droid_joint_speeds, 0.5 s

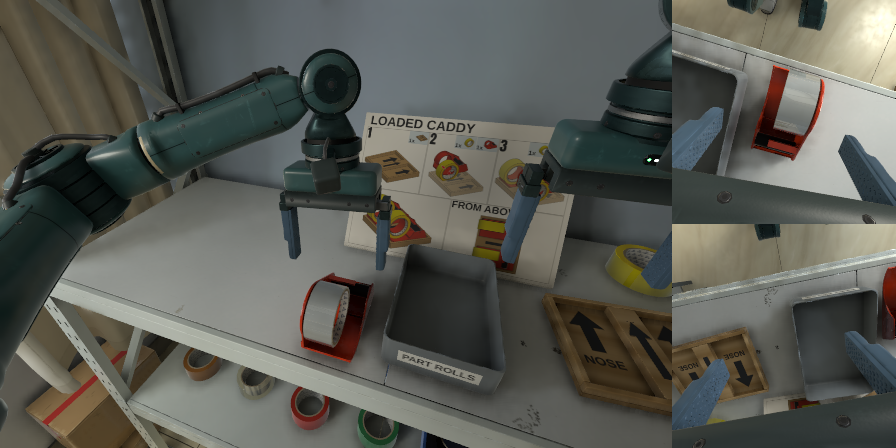R joints 124 36 -95 103 -60 98 -112, 396 -128 241, 0 0 -100, 0 100 0, 110. L joints 93 34 -72 99 104 -108 70, 424 123 168, -12 -7 -99, -2 100 -7, 110. Torso joints 367. Base. Head 17 33. Camera 114 26 426, 80 25 -54, 30 -95 0

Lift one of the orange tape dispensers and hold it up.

[0.00, 0.00, 0.00, 0.00, 0.00, 0.00, 0.00, 0.00, 0.10, -0.10, -0.11, -0.03, -0.04, -0.02, 0.04, 0.00, -0.002, 0.000, 0.000, 0.000, 0.00, 0.00]
